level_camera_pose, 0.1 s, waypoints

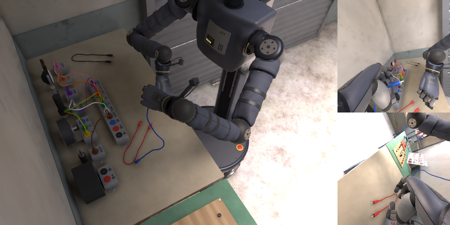R -41 1073 794, -39 90 -19, 44 0 -90, 15, tips 17 25 106, 17 68 107, 7 43 74, -10 40 66, -21 39 59. L -55 867 670, -11 87 48, 83 34 -44, 2, tips 18 -34 106, 19 -56 108, 7 -45 62, -10 -43 56, -22 -42 51. Base. Camera 1214, 0 82 57, 100 0 0
R490768448461590481544500410015t500500500i500500500m500500500r500500500l500500500 L486717418489587548583534456002t500500500i500500500m500500500r500500500l500500500 B500500500

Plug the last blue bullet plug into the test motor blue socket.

Rl499500500 L486712417489587548583534456000t500493497i501508496
